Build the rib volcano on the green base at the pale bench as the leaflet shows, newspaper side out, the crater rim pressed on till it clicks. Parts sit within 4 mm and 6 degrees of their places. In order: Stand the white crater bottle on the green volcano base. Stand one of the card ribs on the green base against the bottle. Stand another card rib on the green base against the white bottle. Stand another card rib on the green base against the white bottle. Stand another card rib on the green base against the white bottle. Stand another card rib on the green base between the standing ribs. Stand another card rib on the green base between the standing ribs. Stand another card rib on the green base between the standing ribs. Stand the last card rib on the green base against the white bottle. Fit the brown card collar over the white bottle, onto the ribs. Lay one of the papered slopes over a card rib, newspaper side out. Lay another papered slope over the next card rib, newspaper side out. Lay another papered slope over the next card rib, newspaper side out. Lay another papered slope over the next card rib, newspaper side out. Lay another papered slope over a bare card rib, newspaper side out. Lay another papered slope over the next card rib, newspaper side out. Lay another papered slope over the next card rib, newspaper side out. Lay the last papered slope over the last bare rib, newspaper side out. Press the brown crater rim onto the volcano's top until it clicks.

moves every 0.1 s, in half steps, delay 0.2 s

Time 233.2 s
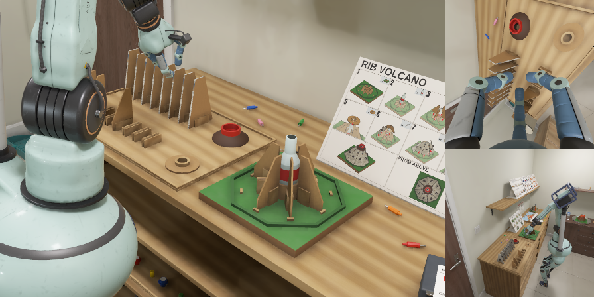C529 R462627589528587541432548445027t500478647i518511646m481511646e438514499

R440514558473426458500
R438516558473426460500
R438520560471426462500
R440524560471426460500
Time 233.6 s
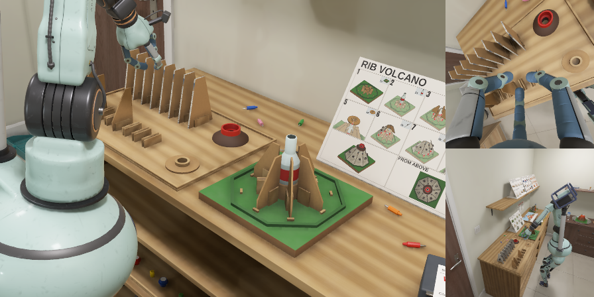C529 R449630602532586539491544411027t500478647i518511646m481511646e435518512

R440532558471426460500
R442542554470432464500
R448550549472440468500
R463558536480456477500
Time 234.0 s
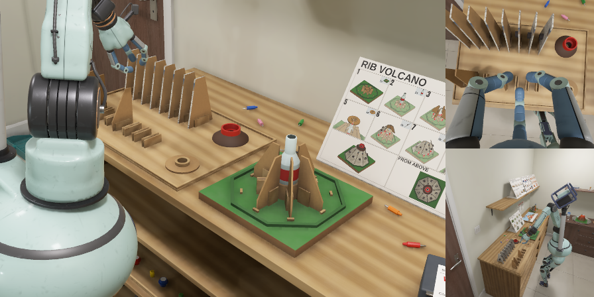C529 R436637615536585537550516415027t500478647i518511646m481511646e428525528

R476562522489472485500
R489554509496486494500
R498542504
R500520500
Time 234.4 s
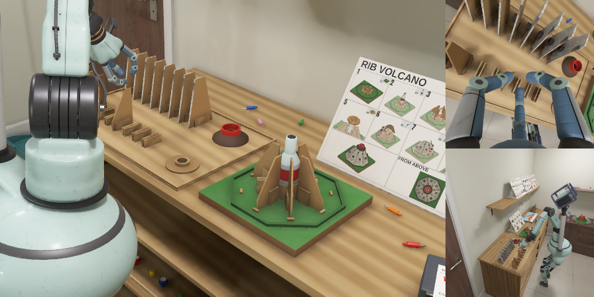C529 R430649620539585537570499429027t500478647i518511646m481511646e424533540

R500506500
hold
hold
hold
R500514500t500505500i497498500m504498500
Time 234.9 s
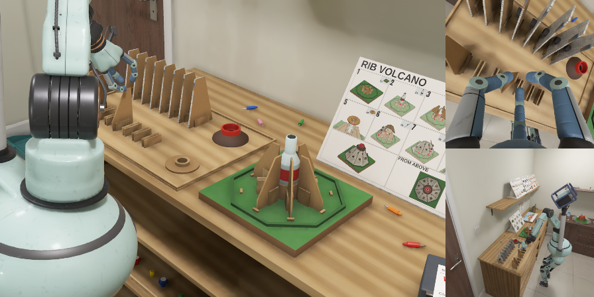C529 R430652620538585537570499429027t500478647i518511646m481511646e423534541

R498528500
R498532502t500505500i496497500m504498500
R498530502t500505500i496498500m504498500
R500522500t500505500i496498500m504498500
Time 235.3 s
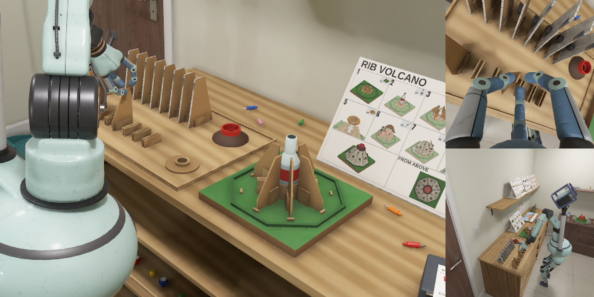C529 R430657620538585537570499429019t500483647i515509646m485509646e423537544

R500514500t500505500i496498500m504498500
R500506500t500505500i496497500m504498500
Rt500505500i496497500m504497500
Rt500501500i500499500m500499500
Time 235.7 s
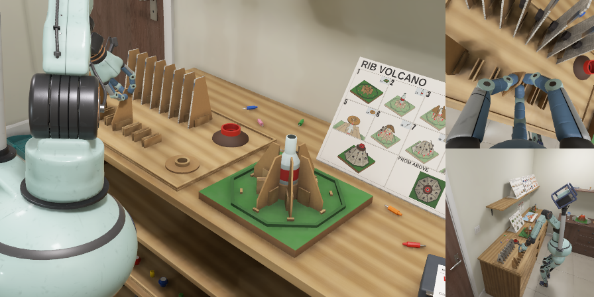C529 R430660620538585537570500429009t500489647i511507647m489507647e422539546

R500500500t500514491i483489488m517489488
R500488500t500528480i468481471m532481471
R500470500t500536470i462477457m538477457
R500452498t500534471i466477461m534477461
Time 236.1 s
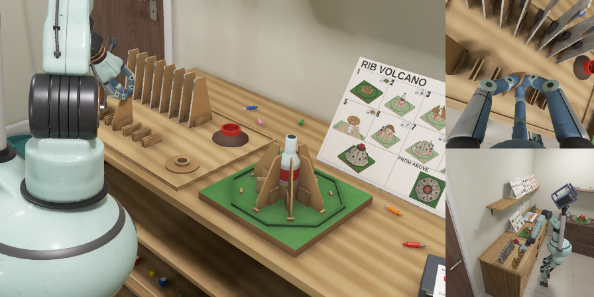C529 R430659620538585537570500429000t500491646i505505644m494505644e423538545

R504438496500502502500t500533473i465477460m535477460
R517424489503512510500
R534418478507524519500
R559430460510542531500
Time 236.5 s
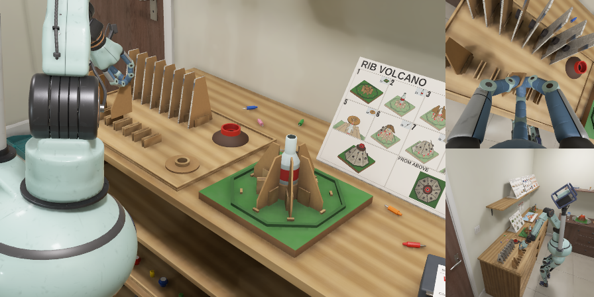C529 R431646619537585537567503426000t500492645i505506644m495506644e425531537

R582448446513560541500
R595462438513570545500
R597472437511574547500
R597476437509576547500
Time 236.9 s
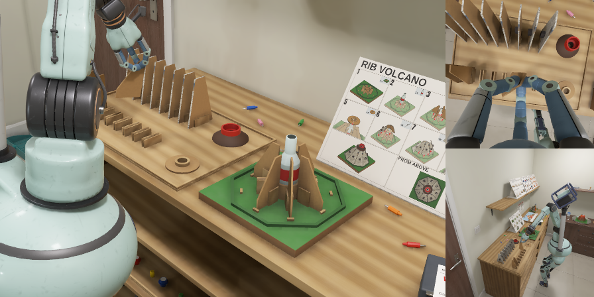C529 R447634608526591532528525407000t500492645i505506644m495506644e435521521

R597478437507576545500
R595478434503578542500
R593478436499578542500
R593478436495578542500
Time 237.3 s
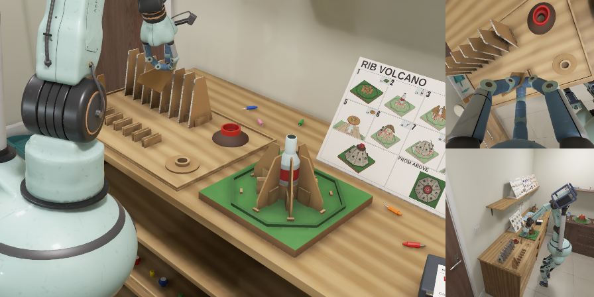C529 R468629594511596527463530412000t500492645i505506644m495506644e442517509

R597478437493580540500
R595478436489578537500
R595478436485580537500
R595480436482580535500
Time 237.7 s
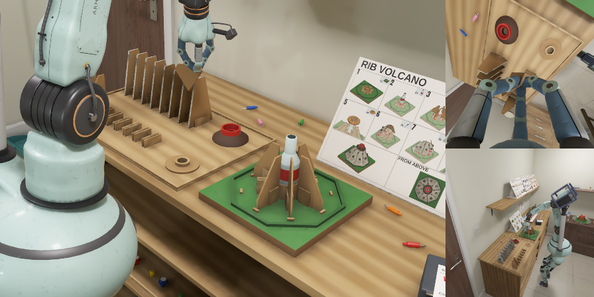C529 R485624581497597522418511444000t500492645i505506644m495506644e446517505

R597480435480580535500
R595480436476580532500
R595480436472580532500
R595480436470578530500
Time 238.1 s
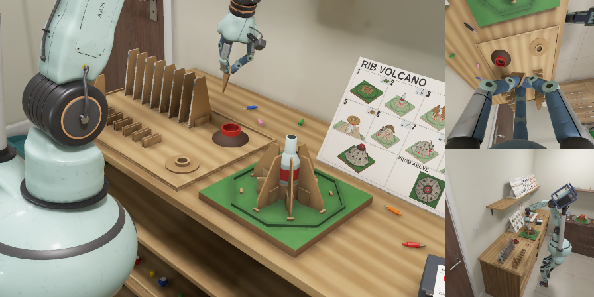C529 R508618565480597515403478510000t500492645i505506644m495506644e459521506

R595480436466576530500
R595482436464576528500
R595482436460576525500
R595484436456574525500
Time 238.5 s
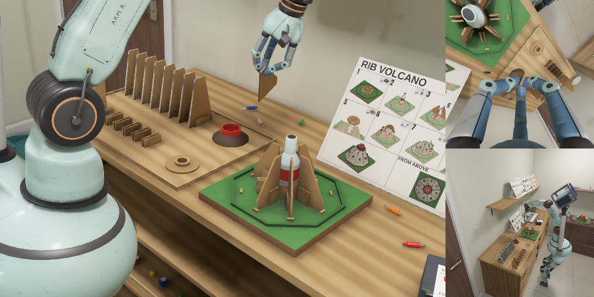C529 R529613551465593509433468568000t500492645i505506644m495506644e476530508

R593494438454574525500
R582532446459564519500
R565574454465550516500
R544596471475534510500
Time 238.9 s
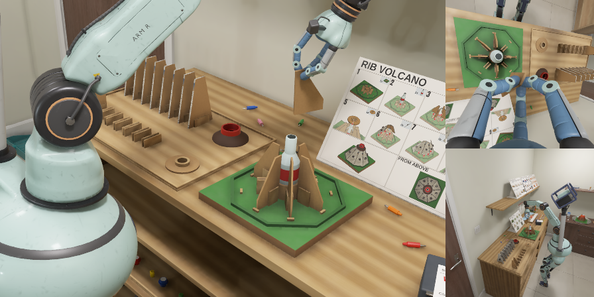C529 R548613537452588503483487598000t500492645i505506644m495506644e497548507

R523600488486516505500
R508590495492506501500
R504574498
R502556500
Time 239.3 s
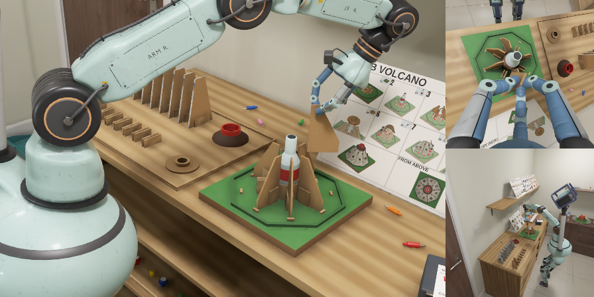C529 R554633533447585500500500600000t500492645i505506644m495506644e506563508

R500542500500502500500
R500522500
hold
hold
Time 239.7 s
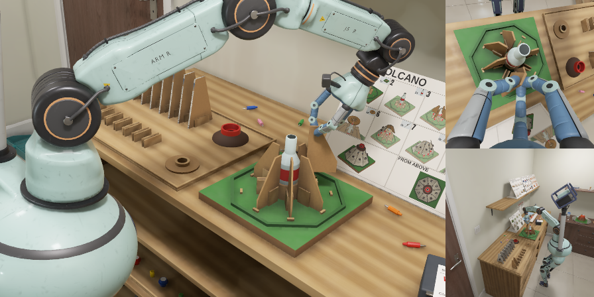C529 R555643533447585501502500600000t500492645i505506644m495506644e508566508

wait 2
R493500483504498500500
R486502471506498500500
R490504477504500500500
R497510492502500502500
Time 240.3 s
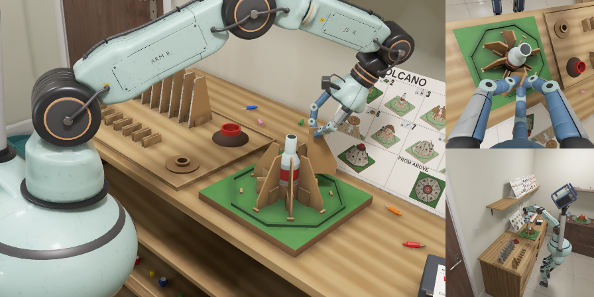C529 R554643530447585502501498600000t500492645i505506644m495506644e507563506

R502516500
R504520502
R500522500500500502500
R496526500
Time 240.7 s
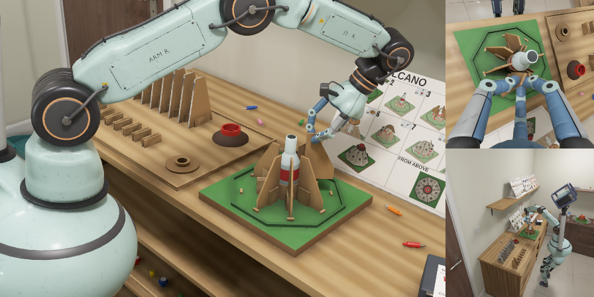C529 R553645529446584503501497600000t500492645i505506644m495506644e508564506

R496526500
R498524500
R500522500
R500522502
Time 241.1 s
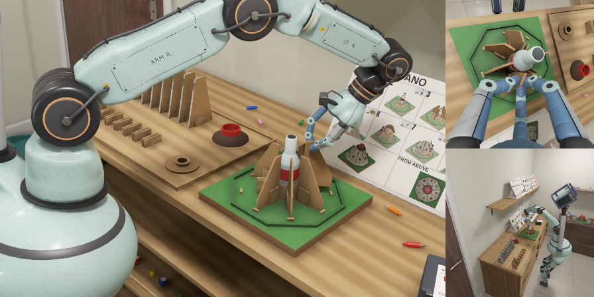C529 R552651529445584503501497600000t500492645i505506644m495506644e509566506

R498520502500500498500
R496514500500500496500
hold
hold
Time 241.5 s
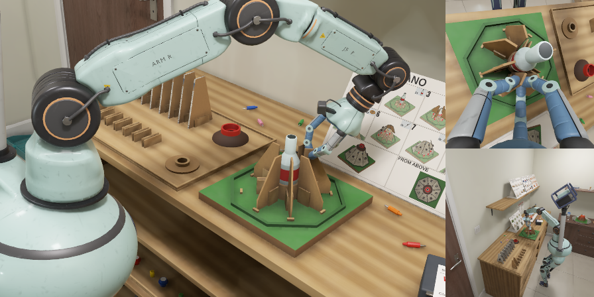C529 R552656529446584503501497600000t500492645i505506644m495506644e509567506

hold
Rt500518488i479486483m521486483
Rt500499500i499500500m501500500
R502498500t500498500i502501500m498501500
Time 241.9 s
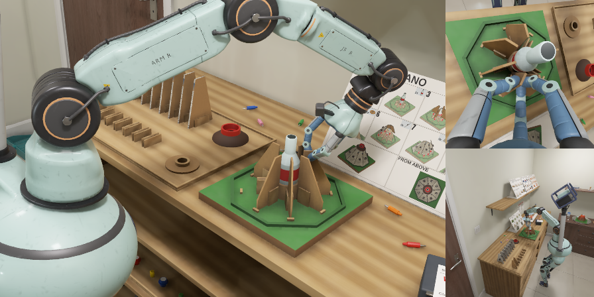C529 R552656529447584503501497600000t500492645i505506644m495506644e509567506

R504494500t500497500i503502500m497502500
R508480501t500491500i508504500m492504500
R510460501t500489500i509503501m491503501
R500442506500498498500i508503502m492503502
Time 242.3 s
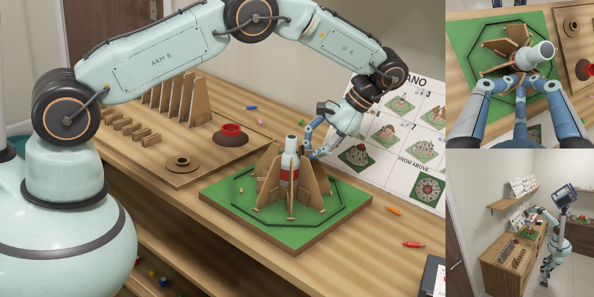C529 R553654529447584503501497600009t500486646i509508644m491508644e509567506

R481432517502496496500t500497501i506501502m495501502
R451438539507494492500m497501501
R428452557509492489500
R409466570511490485500
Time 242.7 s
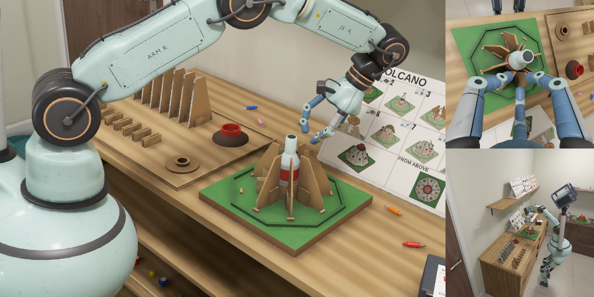C529 R549641533450586504498494600025t500478647i517510646m483510646e502556507

R400482575511488485500m499500500
R398494577511488483500
R400502577511488483500
R398502579513488483500
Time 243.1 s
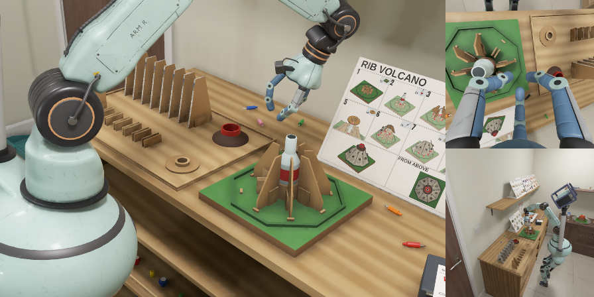C529 R528636549460592507488488599026t500479647i518510647m482511646e484537512

R398504579511488483500
R398504579511488483500
R398504579511488483500
R398504577509488483500
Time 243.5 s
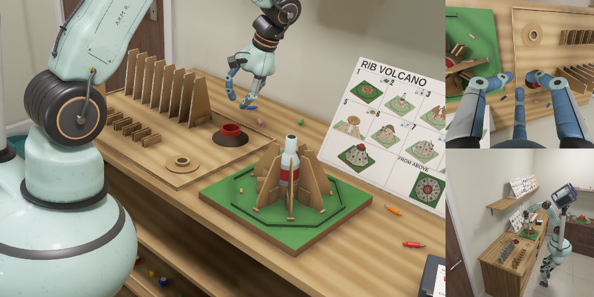C529 R505638567473596511477482596026t500479647i518510647m482511646e468528514

R398504577509488483500
R398504579509486483500
R398504579509486483500
R396506579507488482500
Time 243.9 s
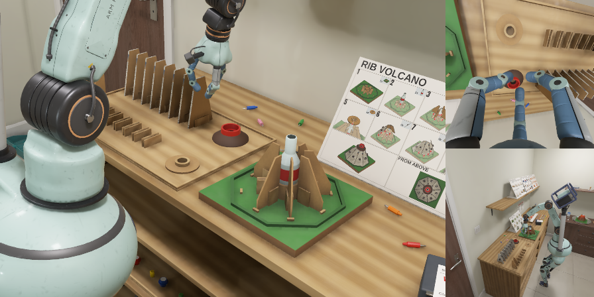C529 R483639584485598515465481592026t500479647i518510647m482511646e455524517

R398506577507488482500
R398506579507486482500
R396506579507486482500
R396504579507488482500
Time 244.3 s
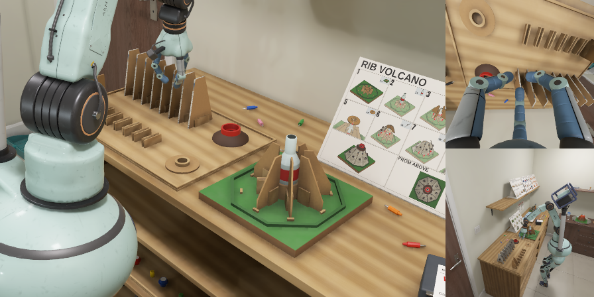C529 R461640602498598519453482587026t500479647i518510647m482511646e446524524

R398504579507488482500
R398506577505488480500
R398506577505488480500
R398508577505488480500
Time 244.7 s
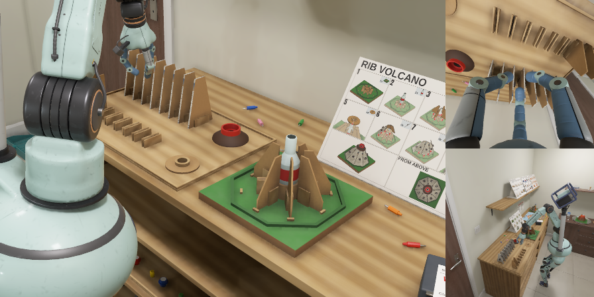C529 R439641619510597523443487581026t500479647i518510647m482511646e435530535

R398510575505488480500
R405512571503488482500
R413514564503488484500
R428522555503490486500
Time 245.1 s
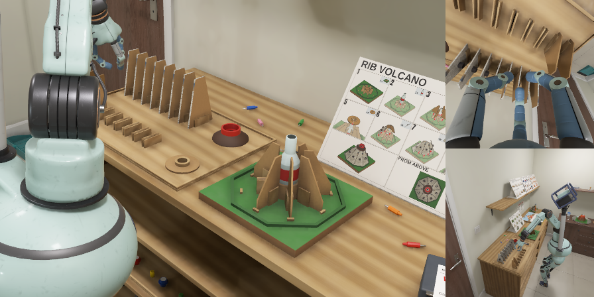C529 R420643634521594526435494576026t500479647i518510647m482511646e425537544

R447528542503494488500
R470534522
R489534507
R500520500502498500500
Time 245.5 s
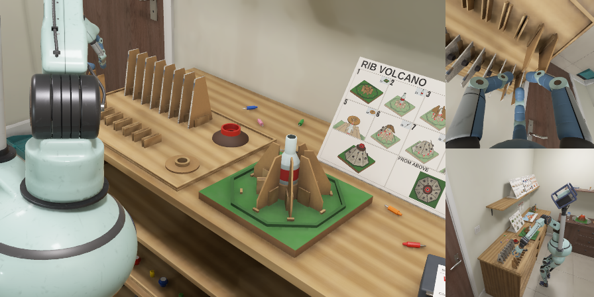C529 R405649646529592528430500572026t500479647i518510647m482511646e412551555

hold
hold
R500502500
hold
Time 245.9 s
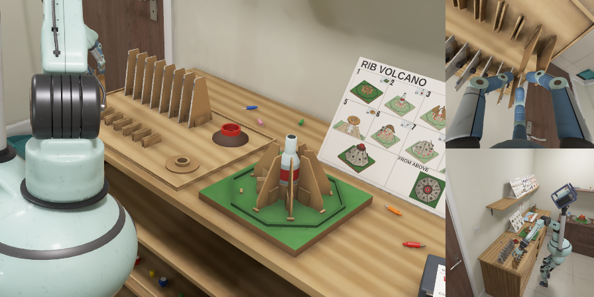C529 R405652646529591529430499571026t500479647i518510647m482511646e412552556

hold
hold
R500514500t500505500i496497500m504498500
R498528502
R498532502t500505500i495497500m504498500
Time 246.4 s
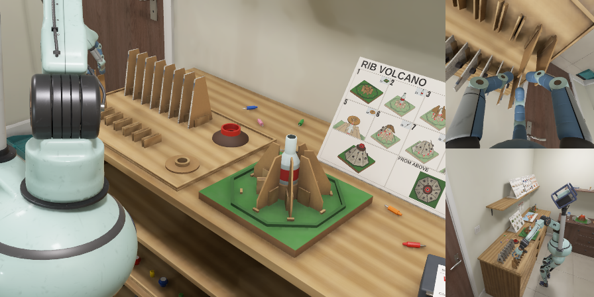C529 R405652646529591529430499571026t500479647i518510647m482511646e412553556

R498528500t500505500i495498500m504497500
R500522498t500505500i495498500m504497500
R500514500t500505500i495497500m504497500
Rt500505500i495497500m504498500
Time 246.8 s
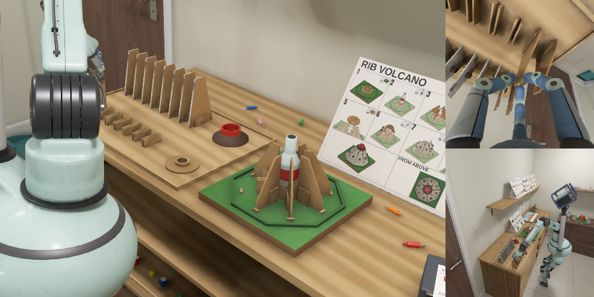C529 R405659646529591529430500571013t500486647i512507647m487508647e411556558

R500502500t500501500i495497500m505498500
Rt500500499i494496499m500500499
R500500500t500516491i482488487m517489488
R500486500t500530480i469481469m531481471
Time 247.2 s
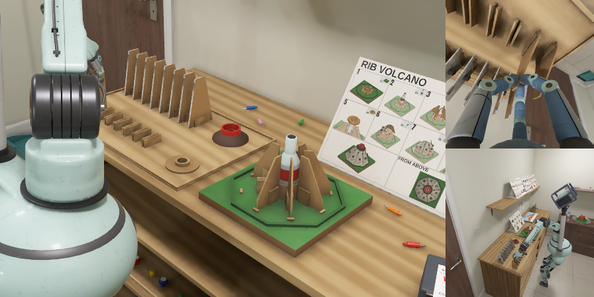C529 R405660646529591529430499571005t500488648i508506648m491506647e411556558

R502470500498502500500t500538470i462476452m538477457
R508456495498504502500t500536471i463477454
R519452485500508504500m536478459
R542460467499520508500
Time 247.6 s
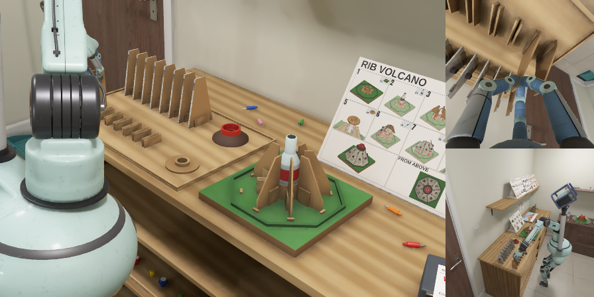C529 R405656646529592528430500572000t500491646i504505646m494505644e412553557

R568470451499532514500
R586476440499540516500
R597480433497546516500
R599484427495548516500
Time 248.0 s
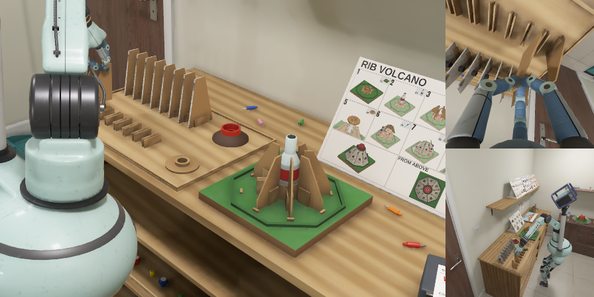C529 R416648637526594524444495583000t500492646i504505645m494505644e421542549

R597486427495548514500
R599486427495550512500
R601488427495550512500
R601490427493548510500
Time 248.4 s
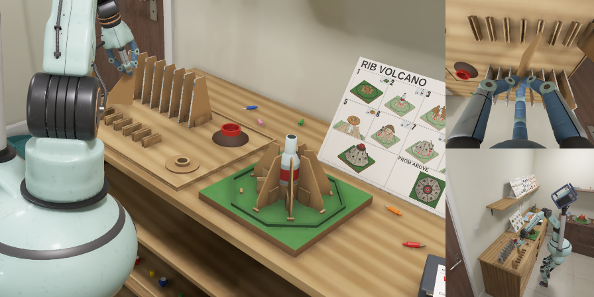C529 R438644621522597513479492597000t500492646i504505645m494505644e433533540

R601490427491550507500
R599490427491550507500
R599490429494550506500
R601490427492550503500
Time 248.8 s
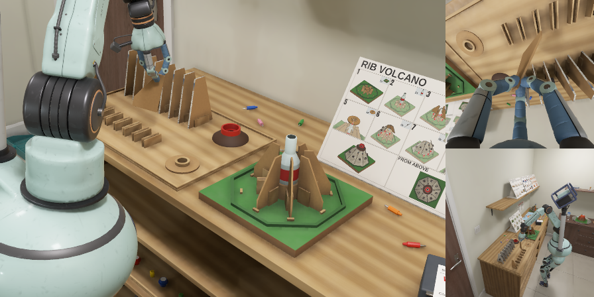C529 R460642604517599501517496598000t500492646i504505645m494505644e443529532

R599492427490550501500
R599492427490550499500
R599492427490550499500
R601492427490550497500
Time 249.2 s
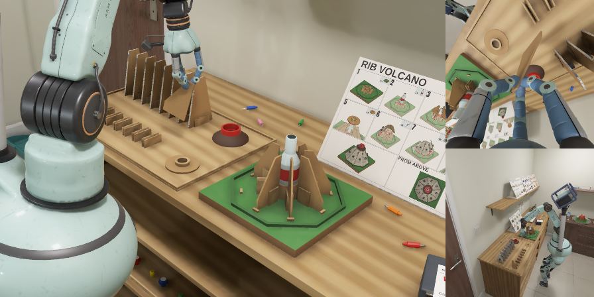C529 R481640587512599490553502585000t500492646i503505645m494505644e451527526

R599494427488550495500i464476455
R599494427488548495500
R599494427488548493500
R601496427487548491500
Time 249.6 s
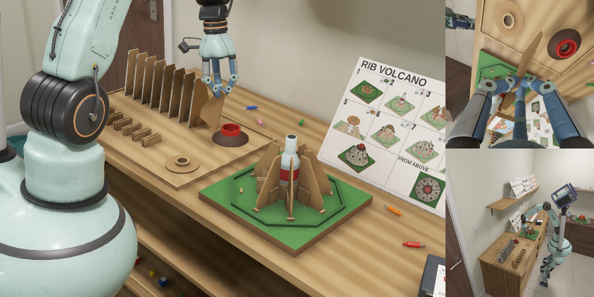C529 R503638570507597479581507558000t500492646i504505645m494505644e460529523

R597498429485548491500
R593500434487544489500
R584502440487540489500
R570506449489534489500
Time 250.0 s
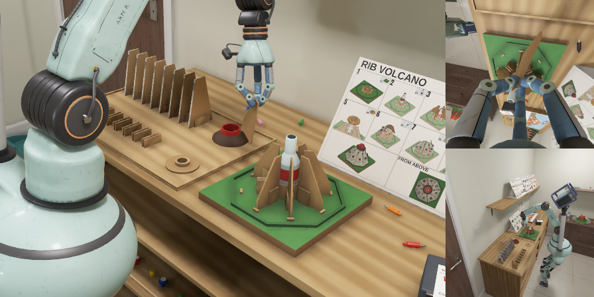C529 R525637554502595468597506524000t500492646i504505645m494505644e471534522

R557512458491526491500
R534522474494514494500
R515530491
R504520498498502498500
